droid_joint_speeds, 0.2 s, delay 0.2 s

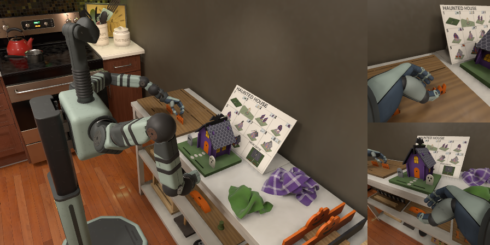R joints 153 47 -56 124 -55 -19 -39, 340 -332 81, 0 71 -71, 100 0 0, 28, tips 13 19 104, 18 59 105, 3 60 106, -10 61 102. L joints 74 55 99 92 31 0 -42, 596 153 74, 0 -71 -70, -100 0 0, 25, tips 13 -20 104, 18 -58 105, 4 -59 105, -10 -59 102. Torso joints 727. Base. Camera -160 -1091 943, 45 71 -54, 85 -52 3

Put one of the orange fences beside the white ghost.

[0.00, 0.00, 0.00, 0.00, 0.00, 0.00, 0.00, 0.66, 0.000, 0.000, 0.000, 0.000, 0.000, 0.000, 0.000, 0.000, 0.000, 0.000, 0.000, 0.000, -0.03, 0.00, -0.01, -0.01, -0.05, -0.01, -0.02, 0.69, 0.000, -0.005, 0.000, 0.002, 0.006, 0.000, 0.000, 0.010, 0.002, 0.000, 0.010, 0.000, 0.000, 0.000, 0.000, 0.00]
